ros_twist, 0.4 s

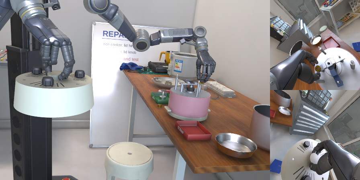R 408 -267 306, 0 0 -100, 99 15 0, 32, tips 15 23 124, 24 70 125, 6 71 125, -10 43 56, -22 42 51. L 510 528 194, 0 0 -100, -78 63 0, 28, tips 14 -25 124, 24 -67 125, 6 -69 126, -10 -40 66, -22 -39 59. Base. Camera 927 -674 460, -53 80 -28, 81 58 9

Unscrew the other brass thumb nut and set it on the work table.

right_twist: {linear: {x: 0.000, y: 0.000, z: 0.000}, angular: {x: 0.00, y: 0.00, z: 0.00}}
right_gripper: {position: 0.017}
right_thumb: {thumb_x: -0.003, thumb_y: 0.000, thumb_z: 0.000}
right_index: {index_x: 0.000, index_y: 0.000, index_z: 0.000}
right_middle: {middle_x: 0.000, middle_y: 0.000, middle_z: 0.000}
right_ring: {ring_x: 0.000, ring_y: 0.000, ring_z: 0.000}
right_little: {little_x: 0.000, little_y: 0.000, little_z: 0.000}
left_twist: {linear: {x: 0.001, y: 0.002, z: -0.020}, angular: {x: 0.00, y: 0.00, z: 0.00}}
left_gripper: {position: 0.028}
left_thumb: {thumb_x: 0.000, thumb_y: 0.000, thumb_z: 0.000}
left_index: {index_x: 0.000, index_y: 0.000, index_z: 0.000}
left_middle: {middle_x: 0.000, middle_y: 0.000, middle_z: 0.000}
left_ring: {ring_x: 0.000, ring_y: 0.000, ring_z: 0.000}
left_little: {little_x: 0.000, little_y: 0.000, little_z: 0.000}
cmd_vel: {linear: {x: 0.000, y: 0.000}, angular: {z: 0.000}}
